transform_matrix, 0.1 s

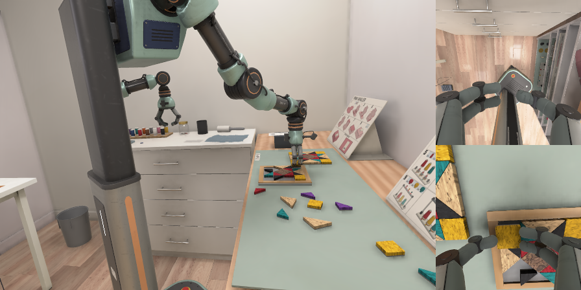R 556 -241 40, 0 -1 -100, -79 -61 1, 31, tips 0 -25 130, 12 24 131, -12 24 131. L 288 316 211, 1 0 -100, 58 -81 1, 22, tips 0 20 130, 12 -19 131, -12 -19 130. Base. Camera -330 -791 390, 62 75 -24, 75 -66 -8
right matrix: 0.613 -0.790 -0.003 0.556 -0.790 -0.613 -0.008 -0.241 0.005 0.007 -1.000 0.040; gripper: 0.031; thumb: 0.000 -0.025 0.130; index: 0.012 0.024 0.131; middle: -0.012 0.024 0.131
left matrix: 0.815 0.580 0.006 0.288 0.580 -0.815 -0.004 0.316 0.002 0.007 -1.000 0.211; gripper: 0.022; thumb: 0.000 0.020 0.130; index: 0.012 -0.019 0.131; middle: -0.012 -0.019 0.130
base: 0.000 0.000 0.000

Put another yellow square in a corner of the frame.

right matrix: 0.610 -0.792 -0.005 0.556 -0.792 -0.610 -0.002 -0.241 -0.001 0.005 -1.000 0.039; gripper: 0.017; thumb: 0.000 -0.019 0.127; index: 0.012 0.019 0.129; middle: -0.012 0.019 0.129
left matrix: 0.815 0.580 0.007 0.288 0.580 -0.815 -0.004 0.316 0.003 0.007 -1.000 0.211; index: 0.012 -0.018 0.131; middle: -0.012 -0.018 0.130
